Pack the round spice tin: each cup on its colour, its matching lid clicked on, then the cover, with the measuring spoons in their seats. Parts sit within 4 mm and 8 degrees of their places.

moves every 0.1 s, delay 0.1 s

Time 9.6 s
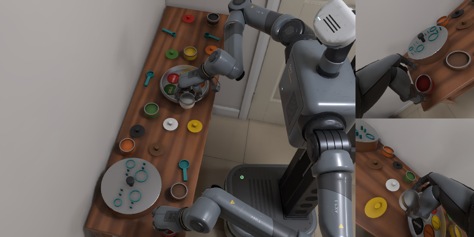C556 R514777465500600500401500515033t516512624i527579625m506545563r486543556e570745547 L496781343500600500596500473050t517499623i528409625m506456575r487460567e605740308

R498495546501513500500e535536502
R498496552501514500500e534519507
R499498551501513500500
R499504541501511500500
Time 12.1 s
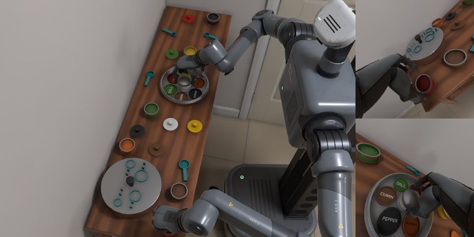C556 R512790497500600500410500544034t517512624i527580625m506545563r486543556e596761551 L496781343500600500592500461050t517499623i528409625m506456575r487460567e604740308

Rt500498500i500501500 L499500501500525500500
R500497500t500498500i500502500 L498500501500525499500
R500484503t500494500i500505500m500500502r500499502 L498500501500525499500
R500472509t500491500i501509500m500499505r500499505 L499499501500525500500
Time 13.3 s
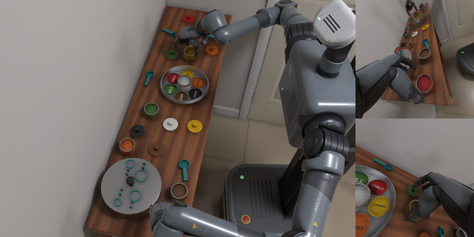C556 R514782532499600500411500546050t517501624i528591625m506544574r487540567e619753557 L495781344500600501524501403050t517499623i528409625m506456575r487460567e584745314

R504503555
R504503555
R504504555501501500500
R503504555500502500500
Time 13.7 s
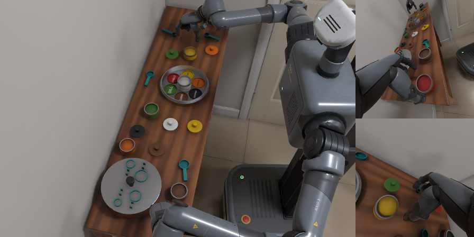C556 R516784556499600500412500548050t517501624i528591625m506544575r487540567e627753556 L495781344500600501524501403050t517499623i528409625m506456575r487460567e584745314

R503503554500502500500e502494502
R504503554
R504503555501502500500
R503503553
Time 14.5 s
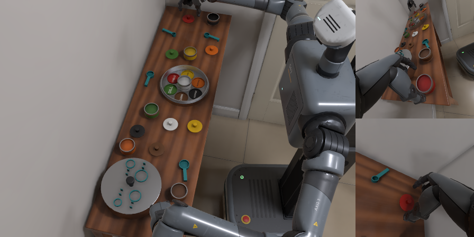C556 R519787601500600500414500551050t517501624i528591625m506544575r487540567e624749558 L495781344500600501524501403050t517499623i528409625m506456575r487460567e584745314

R501500500500501500500
hold
R500500500 L500501500t500496500i500503500
L501507500499500500500t500494500i500505500
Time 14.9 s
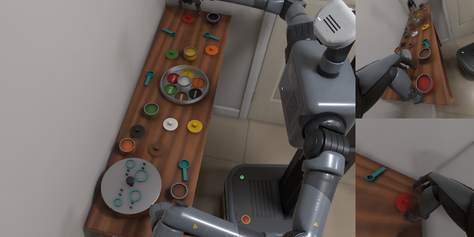C556 R519787602500600500414500551050t517501624i528591625m506544575r487540567e624749558 L495781344500600501524501403050t517499623i528409625m506456575r487460567e584745314

L503514500
L503516500t500495500i500505500
L501515500t500495500i500505500
L500511500i500505500
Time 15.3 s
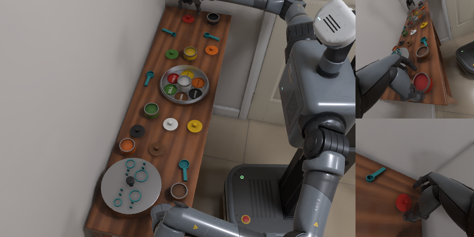C556 R519787602500600500414500551050t517501624i528591625m506544575r487540567e624749558 L496786344500600500524500403041t517493623i527414625m506456575r487460567e586746314

L500506500t500497500i500505500
Lt500497500i500505500
Lt500499500i500503500
L500500500t500492500i499508499m500500498r500500498
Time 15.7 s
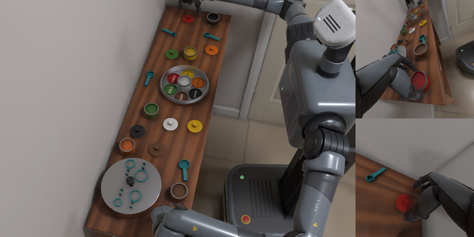C556 R519787602500600500414500551050t517501624i528591625m506544575r487540567e624749558 L496789344500600500524500403036t517490623i527419625m506456575r487460567e586748314

Lt501486499i499513498m500500497r500500497
Lt501484499i499514498m500500497r500500497
Lt502483498i499516498m500500497r500500497
Lm500500497r500500497
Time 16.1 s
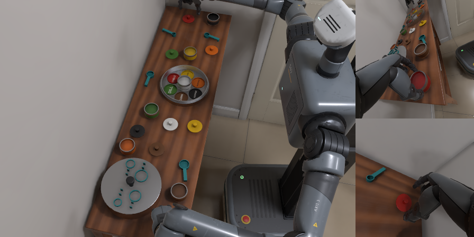C556 R519787602500600500414500551050t517501624i528591625m506544575r487540567e624749558 L496789344500600500524500403034t516488623i527420625m506456572r487460564e586748314

L500497500m500500497r500500497
L500484501m500500497r500500497
L500469504
L500460514i499517497m500500497r500499497
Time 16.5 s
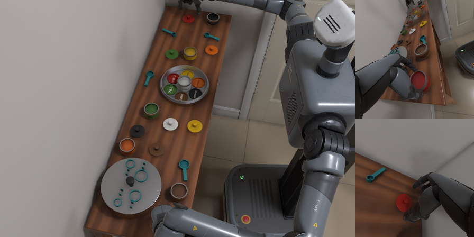C556 R519787602500600500414500551050t517501624i528591625m506544575r487540567e624749558 L496786344500600500524500403033t516487623i527420625m506456568r487460561e586747314

L500460526
L500471539m500500497r500499498e491492501
R500500500 L501486548
L501495552m500499498r500499499
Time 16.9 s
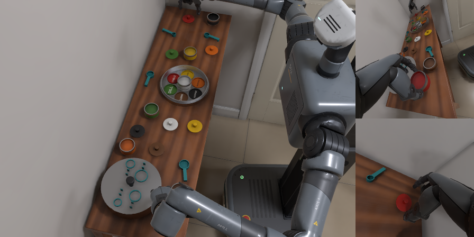C556 R519787602500600500414500551050t517501624i528591625m506544575r487540567e624749558 L496771355500600499524499403033t516488623i527420625m506456565r487459558e582742314

L501499553
L501500553
L501499553
L501499554
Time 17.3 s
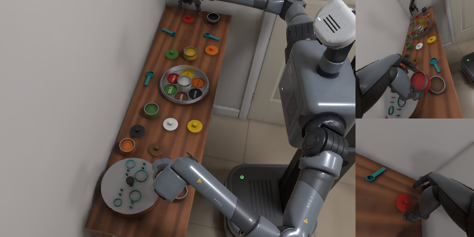C556 R519787602500600500414500551050t517501624i528591625m506544575r487540567e624749558 L496770378501600499524499403034t516488623i527420625m506455563r486458557e576745318

L501500554
L501500553
L501499553
L501499553t504484499
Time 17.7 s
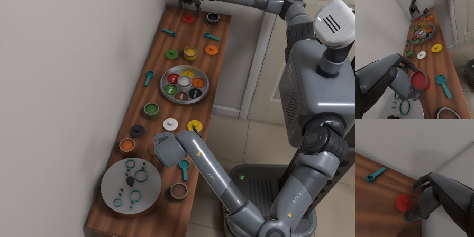C556 R519787602500600500414500551050t517501624i528591625m506544575r487540567e624749558 L496770402501600499524499403034t516488623i527420625m506455563r486458557e566748325

L501500553500500501500
L501500553
L502499553
L502499553501500501500
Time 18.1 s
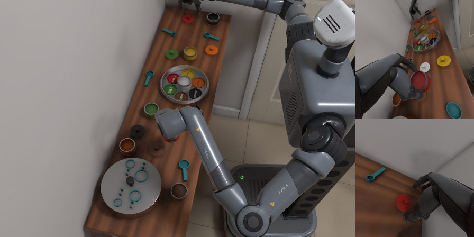C556 R519787602500600500414500551050t517501624i528591625m506544575r487540567e624749558 L497770425501600499524499403034t517488624i527421625m506455563r486458557e554751337

L501500553
L501500553
L501500553
L501500552
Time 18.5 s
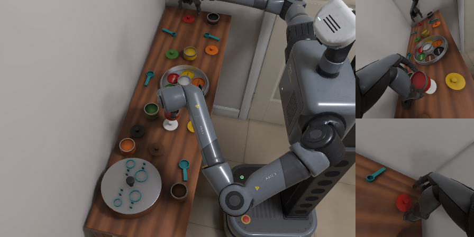C556 R519787602500600500414500551050t517501624i528591625m506544575r487540567e624749558 L497770449501600499524499403034t517488624i527421625m506455563r486458557e545751353

L501499552
L501499553
L501500553
L501500553
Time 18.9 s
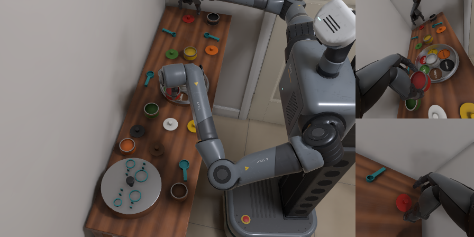C556 R519787602500600500414500551050t517501624i528591625m506544575r487540567e624749558 L498770472501600499524499403034t517488624i527421625m506455563r486458557e539748372

L501500552e497486544
L500502552
L500506549
L500514536501500501500
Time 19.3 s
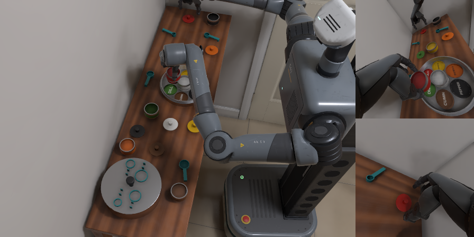C556 R519787602500600500414500551050t517501624i528591625m506544575r487540567e624749558 L498771495501600499524499403034t517488624i527421625m506455563r486458557e538742392

L500519521
L499513508
hold
hold
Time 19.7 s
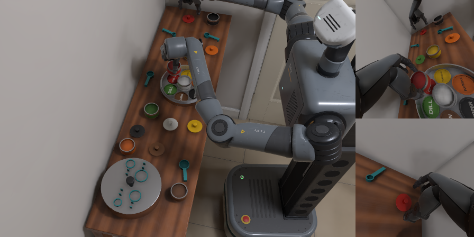C556 R519787602500600500414500551050t517501624i528591625m506544575r487540567e624749558 L499777507500600499524499403034t517488624i527421625m506455563r486458557e540742403

hold
Rt500502500i500498500 L500504501
Rt500508500i499492500 L500508502
R500500499t500511500i499489500 L501514501
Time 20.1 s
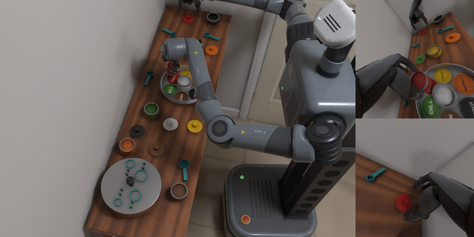C556 R519787602500600500414500551050t517501624i528591625m506544575r487540567e624749558 L498778507500600500524500403034t517488624i527421625m506455563r486458557e540742403

Rt500511500i499489500 L500518500
Rt500510500i499489500 L500517500
Rt500509500i499489500 L500515500
Rt500508500i500495500 L500512500
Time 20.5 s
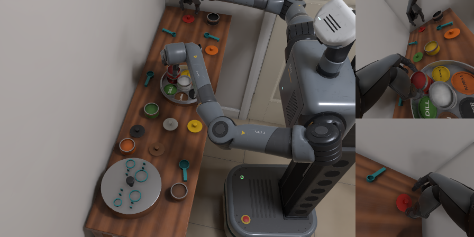C556 R519787602500600500414500551031t517513624i526578625m506544575r487540567e624749558 L498784507500600500524500403034t517488624i527421625m506455563r486458557e542745403

Rt500503500i500498500 L500509499
Ri499494499m500500499r500500499
Rt500500499i500498500m500500501r500500499
Rt500502500i500498500m500500501r500499500 L500501500
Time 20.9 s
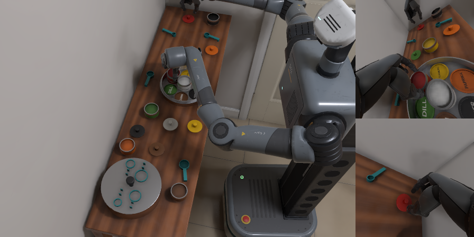C556 R519787602500600500414500551021t517519624i526571625m506544575r487540567e624749558 L498788507500600500524500403034t517489624i526421625m506455563r486458557e542747403

Rt500508499i499494499m500500499r500500499
R500501500t500502500i500497500m500500499r500500501 Lt502487499i499511499
R498510501t500504500i500496500 L500500500t501496500i500504500
R497520501500501500500t500503500i500497500m500500501r500500501 L500499500t500501500i500499500
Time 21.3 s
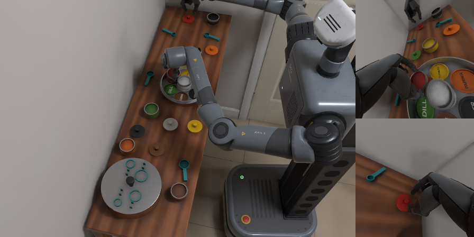C556 R519787602500600500414500551014t517524623i525565624m506544574r487540566e624749558 L498788507500600500524500403034t517489624i526421625m506455563r486458557e542747404

R497521501i500496500 L500499500t500502500i500499500
R499517501t500504500i500496500 Lt500502500i500499500
R500510500t500504500i500496500 Lt500502500i500498500
R501505499i500496500 L500497499t500505500i500494500m500500502r500501501
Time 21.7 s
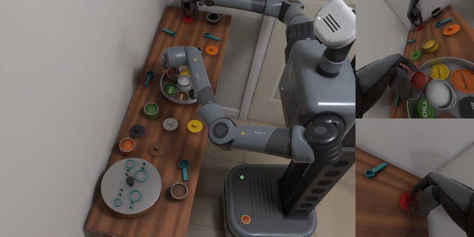C556 R518795602500600500415500552009t517527623i525562625m506544575r487540567e623752557 L498788507500600500524500403037t517491624i527419625m506455563r486458557e542747404

Rt500504500i500496500 L499485498500498500500t500508500i501490500m500501505r500501505
Rt500504500i500499500 L497473494500495500500i501492500m500502507r500502506
Rt500502500i500497499 L491476479500491500500m500501507r500502506
Rt500508498i499491497m500500497r500500498 L483486463500488500500m500500506r500501505e491502467
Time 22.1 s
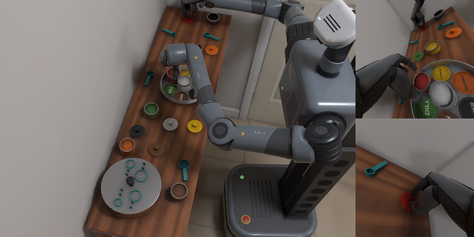C556 R518796602499600500415500552004t517530624i525559625m506544575r487540567e623753556 L498782506500600500528500404048t517498624i528410625m506456568r487459561e541745402

Rt501513496i499485494r500500497 L479496455500487500500e493505462
Rt502514496i499485494m500500497 L478501454500486500500m500500503
Rt503515496i499484494m500500497r500500497 L479503455500486500500r500500501
Rm500500497r500500497 L480503455500486500500m500500501
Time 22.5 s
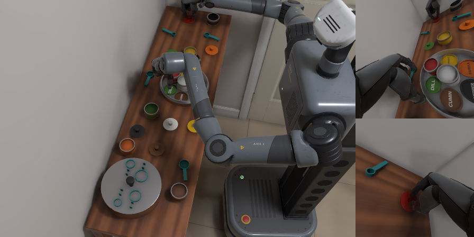C556 R518796602500600500415500552002t516532623i524557624m506544572r487540564e623753556 L489779488500600500546500411050t516499624i528409625m506456574r487460566e538747387

Rt504515495i499485494m500500497r500500497 L480503455500486500500
R500498499m500500497r500500497 L479503456500487500500
R499488494 L482503463499489500500
R497477486m500500497r500501497 L487502472499491500500
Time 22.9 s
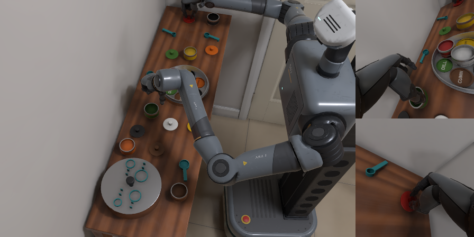C556 R518796602500600500415500552002t516532623i524557625m506544568r487540561e623753557 L480780468499600501563501423050t516499624i528409625m506457575r487460566e540751373

R494477471e504492503 L494501485
R492483457m500500497r500501498e504496501 L498500495
R491488451 L500500500500500500500
R491492450
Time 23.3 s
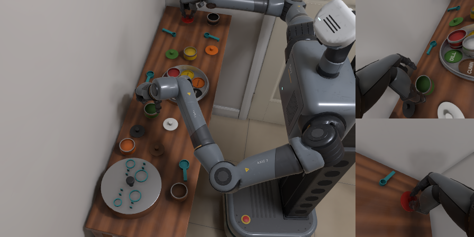C556 R516788590499600500415499552002t516532623i524556625m506544565r487541558e625750557 L477781461500600500569500428050t516499624i528409625m506457575r487460566e541752369

R491494450m500501499r500501499 L500500500
R490493450
R490493450
R490493450
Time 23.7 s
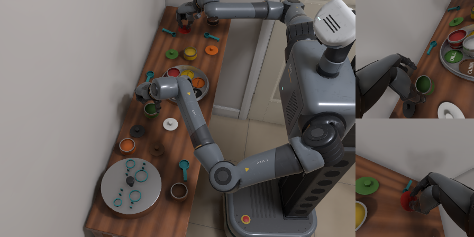C556 R512784568500600500415499552002t516532623i524556625m506545564r487542557e623752557 L477781461500600500569500428050t516499624i528409625m506457575r487460566e541752369

R491493450e483496503
R491493450
R491493450
R490493450
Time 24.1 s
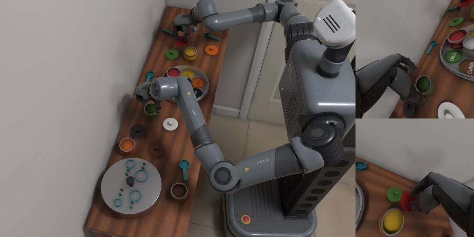C556 R508781546500600500415500552002t516532623i524556625m506545564r486542557e615751558 L477781461500600500569500428050t516499624i528409625m506457575r487460566e541752369

R490493450
R491493450
R491495450t505515496r500501500
R491498452
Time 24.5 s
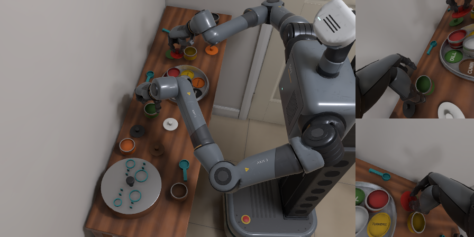C556 R503778524500600501415499552002t516532623i524556625m506545564r486542557e601752557 L477781461500600500569500428050t516499624i528409625m506457575r487460566e541752369

R493505463
R495511476
R498509488
Rt505513496i499487495
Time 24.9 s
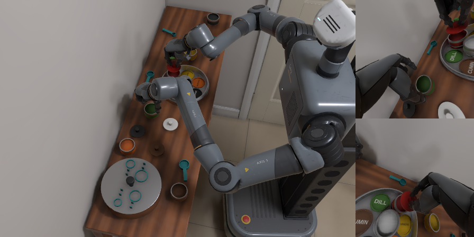C556 R500780508500600501415500552003t516532623i524556625m506545564r486543557e589756552 L477781461500600500569500428050t516499624i528409625m506457575r487460566e541752369

Rt504508498i499492497
Rt504507498i499493497
hold
R501503501t502507498
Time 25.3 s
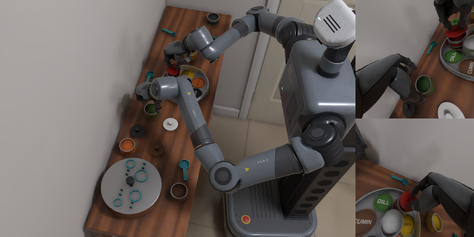C556 R500781507500600500414500552004t518531624i524557625m506545564r486543557e589757551 L477781461500600500569500428050t516499624i528409625m506457575r487460566e541752369

R502507502t501508498
R501511502
R500513501t501509498i499492497
R500514500
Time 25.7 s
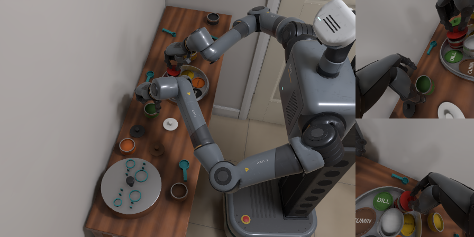C556 R501784507500600500414500552004t518531623i524557625m506545563r486543557e590757552 L477781461500600500569500428050t516499624i528409625m506457575r487460566e541752369

R500513500i499491497
R500512500t502510498
R500514500t502512497i499489496
R500516501t501512496i499487495
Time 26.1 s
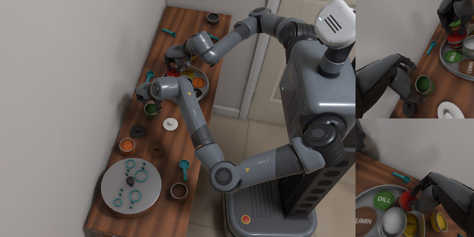C556 R501787507499600500414499552003t517531623i524557625m506545564r486543557e592758551 L477780460499600500569501428050t516499624i528409625m506457575r487460566e541752369

R500518501t501514496i499485494
Rt502515496i499484494
Rt502515496
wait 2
R500510501500500498500t501508498i499492497 L497511501500500499500t500496500i499505500
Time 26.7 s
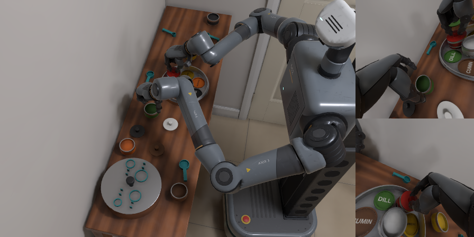C556 R501787507498600500415499552003t517532623i524557625m506545564r486543557e592759551 L478780460499600500569501428050t516499624i528409625m506457575r487460566e541752369

R500503501499500498500t501500500i500501500 L497519500
R500501500t500499500 L497521499i499505500
Rt500498500i500502500 L499516499t500497500i499505500
Rt500498500i500503500 L501510500t500497500i499505500
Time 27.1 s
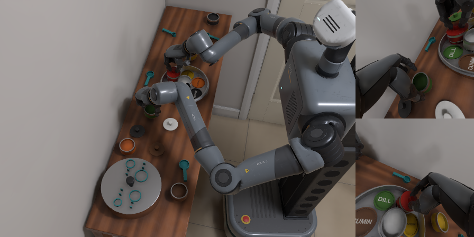C556 R500787507500600498415501552005t516530623i524558625m506545564r486543557e592759551 L476787460500600500569500428044t517496624i527414625m506457575r487460566e542754368

R501499500t500497500i500503500 L501506500t500497500i499505500
R500487500t500491500i501512500m500499504r500498504 Lt500497500i499505500
R500476504i501512500m500500506r500497506 Li499505500
R500480519t501496500i501508500m500500506r500498507 Lt500498500i499505500
